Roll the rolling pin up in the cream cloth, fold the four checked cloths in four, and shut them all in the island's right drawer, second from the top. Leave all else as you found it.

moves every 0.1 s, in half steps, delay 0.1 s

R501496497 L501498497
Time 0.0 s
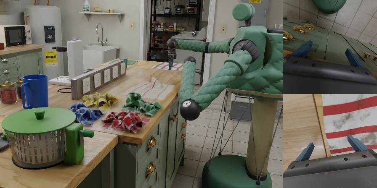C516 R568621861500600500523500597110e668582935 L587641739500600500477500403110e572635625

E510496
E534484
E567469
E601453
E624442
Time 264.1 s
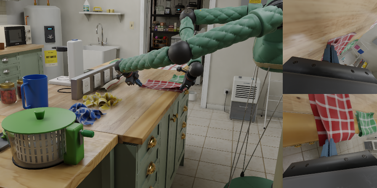C516 R565621688473572564528443577002e585508755 L501621706558566548524429567002e549546587

R503496501 L503494501
R503494501500500500509 L504492501500500500508
R504492501 L503490501
R504490499 L503490501
R503490497 L499490498
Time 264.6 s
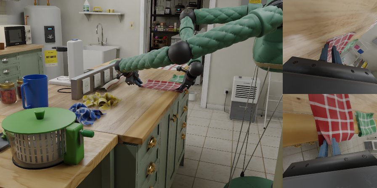C516 R565620688473572564528442577014e585508755 L501620706558566549524429566013e549546587

R504488494500500500504 L498490494500500500504
R507486489 L492488490
R507484485e496498482 L490484489
R508484480 L488482485e497494516
R508480480500500500504 L488480483501500502505e493492517
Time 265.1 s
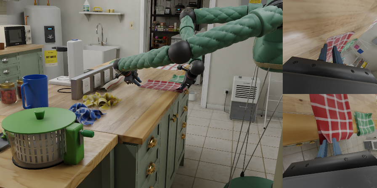C516 R566618685473572564528442577018e584506754 L499618704558565549524429566017e549545586

R510476480 L484476485
R512472479501500502503 L484474485
R513468476 L483468483
R511466477 L483466481
R508478487 L490478489
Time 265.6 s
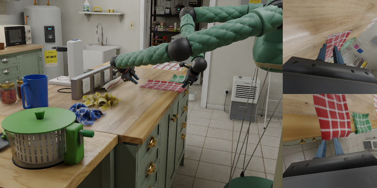C516 R568612679473572564528442577025e583504750 L494612700557566549525429566022e548542584

L499490496500500500503
hold
hold
R503496501
hold
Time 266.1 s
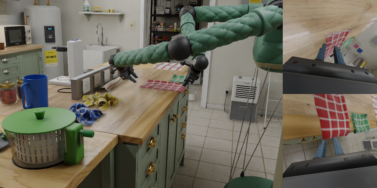C516 R569609677473572564528442577025e583503749 L492610698557565549524429566025e548541583

hold
R506496504498498501500 L504494499498498501500
R516490522498486501500 L512478492494490500500
R527482539500474500503e508464535 L524462483489482500503e501480466
R534480547500468500500e510454539 L531454479489478498500e501470455
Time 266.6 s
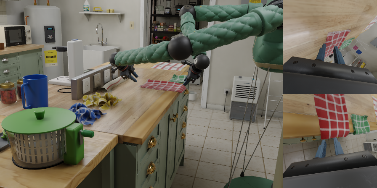C516 R570608680469572562523443579025e583501751 L493608697555567550521431569025e548540580

R536480547501466502505 L535454479489478498505e504474456
R533484546501468502500 L533458480489478498500
R531486544500468500500 L532462478489478498500
R530490542500468500500 L533468480489478498500
R528490543500466500504 L535470479487478498504
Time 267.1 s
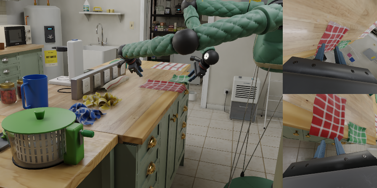C516 R578604692451572549499443582030e587489761 L502597691546572553505439579030e550531563

R529490539500466500500 L539472480487478500500e508472463
R528490537499468503500e524484555 L541474479489478498500
R527494535499468503500e531506574 L541476479489478498500
R525496536500468500504e539520592 L544482480487478498504
R523496534500468500500e544518593 L545484482487478500500
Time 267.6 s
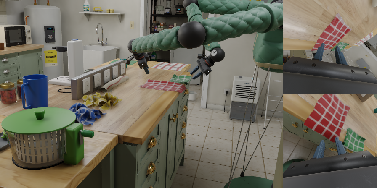C516 R585603702438571532474443578038e593483775 L511591685536577553487448584038e554522550

R522496532501466502500e547516591 L545488482489478498500
R519498529501466502500e552518588 L546490479489478498500
R518498526501466502503e557516590 L548494481489478500503
R516498526508468504500e552518575 L548498481494478506500
R516500528515470505500e544516563 L553500481498480513500
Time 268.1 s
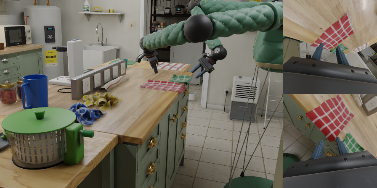C516 R590602710429570511451441564041e608489802 L524590679523583551468457584041e559515537

R514504529517470507500e542520553 L557504482502480518500
R514506529518470509503e541518551 L561508480504478518503
R515512531518470509500e546524552 L565512481504478518500
R515514531520470508500e549524555 L570512482502480518500
R514516529517472507500e546520547 L570512482502480518500
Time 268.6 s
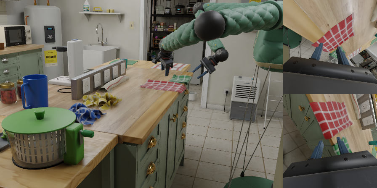C516 R593604717424565503442429541044e616494813 L538592675501583556461449577044e566512527

R513520525517470507503e548522546 L570516482502478518503
R510520522518470508500e544520541 L568518482504478518500
R511522519518470508500e544520541 L564522484502480518500
R510520516520470508500e546522539 L559522486502480518500e509528495
R509520514520470508503e548524538 L551520488502478518500e517554494
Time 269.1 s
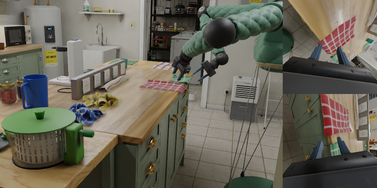C516 R595610723420559491440420508047e631502827 L557598669475579555456440566047e574520518

R508522510517470507500e544524533 L542520492503478520500e518566498
R504520505515472507500e542524530 L538524493505478520503
R503518501509482514500e545550526 L530524500514486521500
R498516501500494519500e558574532 L525526506523494522504
R496516501495500521500e563586527 L522528509527500522500
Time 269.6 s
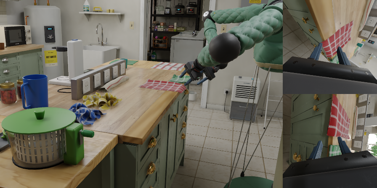C516 R596616724418554482447416488050e641509834 L565604668456570556457428555051e579533516

R496516501495500523503e562582525 L523532511527500522500
R494516502495500523500e562580518 L524538513527500522500
R492516501495500521504e560576515 L522540513527500522500
R490518501495500521500e556574508 L521546516527502522500
R489518500495500523500e549572502 L517548517527502522503
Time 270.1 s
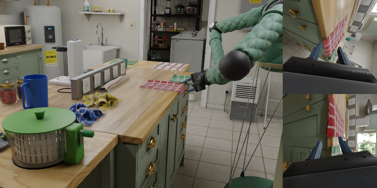C516 R594620724409537481464407492054e657531839 L570614671444545570473410535051e589549513

R489518498494500524500e548572498 L515550518529500522500
R490518497495500521500e543566495 L512548517526500520500
R496510499496500514500e524538496 L508528512515500514500
Re506512498 L504506505506500506500
hold
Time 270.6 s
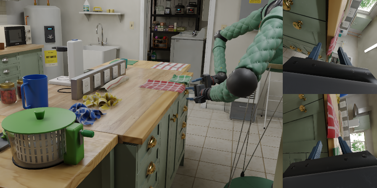C516 R591625724404521480480402496054e669547839 L573625675440521577487402517054e599566516

hold
hold
R502498499
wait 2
R486500496e503510497 L493500511498496501497
R472502493501500497500e506520494 L482502521497490499495
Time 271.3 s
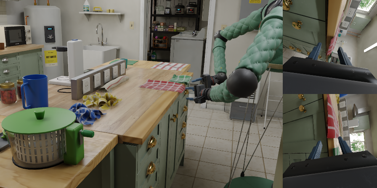C516 R590625724404521480480402496054e669548839 L572625676439521576487402517054e599567517

R468506492e495516491 L478502527497488499500
R466504493501500497497 L478502527499488498500
R466504493 L479502524499488498500
R467502491501500497496 L479502524497488499495
R467502491 L479500524497488499500
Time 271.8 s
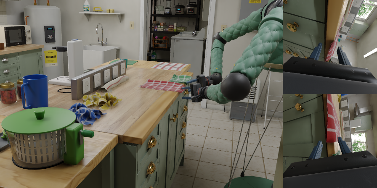C516 R581627722405523480478403495050e667551837 L567626682432523570484403516044e596573524

R469502492499500498500 L481500524497488499500
R481502494 L490502514
L498500505500496500500
hold
hold
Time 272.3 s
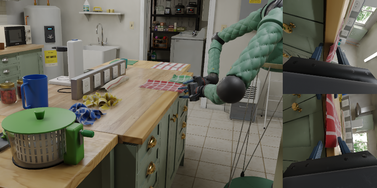C516 R575627720405524480476403495050e663552835 L563627686428524565482403516044e594578530

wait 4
L502498499
hold
hold
R503496501500500500491 L502496499500500500492
R504494501502500499481 L502494499500500500484
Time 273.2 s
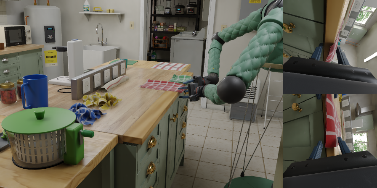C516 R576627720405524480476403495050e663551835 L563627686428524565482403516044e594577530

R504492499
R502492499500500500478e490490501 L502494499500500500482
R502492499 L504494499
R504492499499500498490 L504494499497500499492
R504494499 L504494499
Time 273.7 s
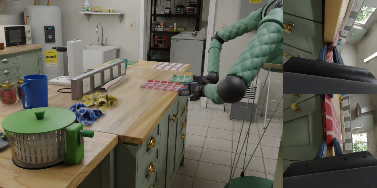C516 R576625720405525480476403495014e662550835 L563626686428525565482403517013e594577530

R504496499501500497493 L504496499499500498494
R504494499
L504500499
R502498499
L502500499497500499495
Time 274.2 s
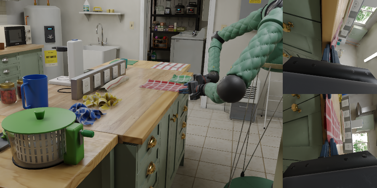C516 R576625720405525480475403495006e662549835 L563625686428525565482403517004e594577529

hold
R503500501500500500495
hold
hold
R504504501
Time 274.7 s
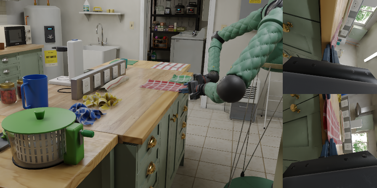C516 R576624720405524480476403495003e662549835 L563624686428525565482403517003e594577530

hold
hold
R514496497495500491500 L514496493501500491500
R525486493487500488500 L524486489503502484500
R529478492485502488500 L530478489502502482500e491476486
R524472491484502491500 L526472491503502484500
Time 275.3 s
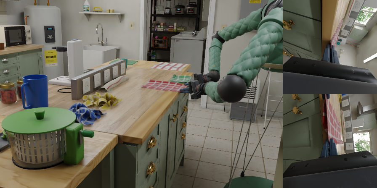C516 R578623720406528479472404499003e664549836 L565623685429527565477404516003e594575528

R521470493482502492500 L523470492505500483500
R519470493483502489500e508482510 L519470493505500483500
R518468496486502484500e500470511 L517470494500502481500
R516470497490502478500e493462511 L515470495494502477500
R515468495491500476500e491456512 L515468495493500475500
